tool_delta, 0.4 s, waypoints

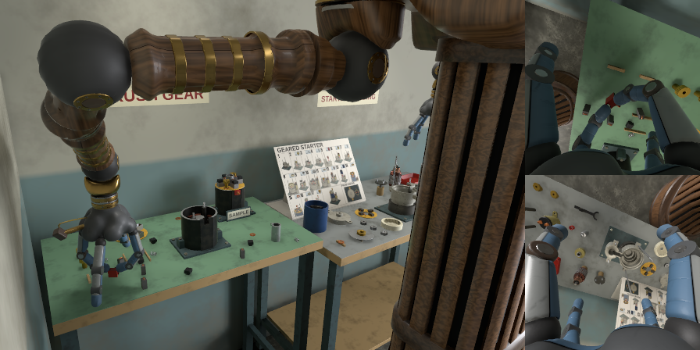R 700 312 1468, 0 100 0, -99 0 -16, 195, tips 0 -110 179, 109 0 179, 0 109 179, -109 0 179. L -364 526 806, 0 100 0, -100 0 -9, 15, tips 0 17 164, 123 0 174, 0 -18 164, -131 0 170. Base. Camera 1373, 1 31 95, 100 -3 0

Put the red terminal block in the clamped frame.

R500500500500500500500t500500500i500500500m500500500r500500500 L485482440499500429485t500495497i498500501m500507496r498500499 B500500500
